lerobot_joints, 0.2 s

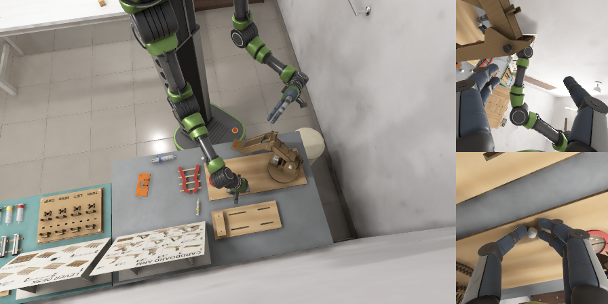R joints 26 7 72 38 -62 109, 513 -365 830, 0 0 -100, -85 -53 0, 18, tips 0 -17 146, 12 19 147, -12 17 148. L joints -8 3 84 123 -75 94, 494 -68 1132, 0 -99 -14, 25 -14 96, 106, tips 0 62 146, 12 -61 147, -12 -61 147. Torso joints 780. Base. Camera 657 -621 2096, -22 29 -93, 81 58 -1
{"right_j1.pos": 25.9, "right_j2.pos": 7.0, "right_j3.pos": 72.4, "right_j4.pos": 38.1, "right_j5.pos": -61.5, "right_j6.pos": 108.6, "right_grip.pos": 14, "right_thumb_x.pos": 0.0, "right_thumb_y.pos": -17.1, "right_thumb_z.pos": 146.3, "right_index_x.pos": 11.5, "right_index_y.pos": 19.1, "right_index_z.pos": 146.7, "right_middle_x.pos": -11.5, "right_middle_y.pos": 17.2, "right_middle_z.pos": 147.6, "left_j1.pos": -8.4, "left_j2.pos": 3.0, "left_j3.pos": 84.4, "left_j4.pos": 122.6, "left_j5.pos": -74.9, "left_j6.pos": 94.5, "left_grip.pos": 84, "left_thumb_x.pos": 0.0, "left_thumb_y.pos": 62.0, "left_thumb_z.pos": 145.7, "left_index_x.pos": 11.5, "left_index_y.pos": -60.9, "left_index_z.pos": 146.8, "left_middle_x.pos": -11.5, "left_middle_y.pos": -60.9, "left_middle_z.pos": 146.8, "t1.pos": 779.9, "forward.pos": 0.0, "left.pos": 0.0, "turn_left.pos": 0.0}

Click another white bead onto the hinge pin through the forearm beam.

{"right_j1.pos": 25.9, "right_j2.pos": 7.0, "right_j3.pos": 72.4, "right_j4.pos": 38.1, "right_j5.pos": -61.5, "right_j6.pos": 108.6, "right_grip.pos": 11, "right_thumb_x.pos": 0.0, "right_thumb_y.pos": -14.1, "right_thumb_z.pos": 145.3, "right_index_x.pos": 11.5, "right_index_y.pos": 18.8, "right_index_z.pos": 146.5, "right_middle_x.pos": -11.5, "right_middle_y.pos": 12.2, "right_middle_z.pos": 146.6, "left_j1.pos": -8.4, "left_j2.pos": 3.0, "left_j3.pos": 84.4, "left_j4.pos": 122.6, "left_j5.pos": -74.9, "left_j6.pos": 94.5, "left_grip.pos": 84, "left_thumb_x.pos": 0.0, "left_thumb_y.pos": 62.2, "left_thumb_z.pos": 145.7, "left_index_x.pos": 11.5, "left_index_y.pos": -61.2, "left_index_z.pos": 146.8, "left_middle_x.pos": -11.5, "left_middle_y.pos": -61.2, "left_middle_z.pos": 146.7, "t1.pos": 779.9, "forward.pos": 0.1, "left.pos": 0.0, "turn_left.pos": 0.0}
